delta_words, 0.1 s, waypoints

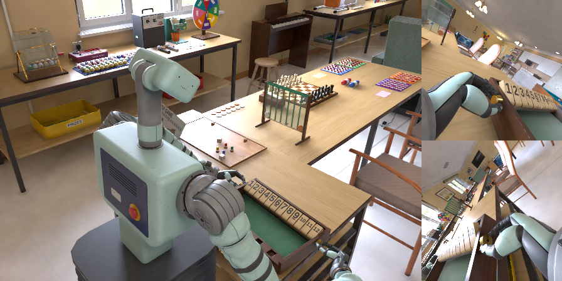R 394 930 897, -60 1 80, 75 34 56, 11, tips 13 23 104, 13 54 105, 6 38 53. L 140 928 1235, 59 22 -78, -80 1 -60, 15, tips 13 -24 104, 20 -52 105, 5 -52 105. Base. Camera 973, 1 50 87, 100 -1 0

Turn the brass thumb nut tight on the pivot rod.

R up 2 tipaway 0 close 11t500499500i500501500m500500502 L up 1 near 1 close 15t502487496i499507498m499506498
